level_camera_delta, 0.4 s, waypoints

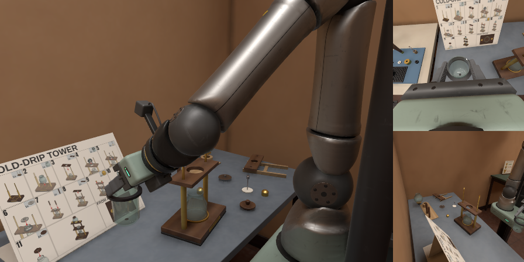R -144 248 512, -63 62 47, 60 0 80, 53. Base. Camera 550, 0 27 96, 100 0 0

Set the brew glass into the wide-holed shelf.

R501499500500500500488 B497380500
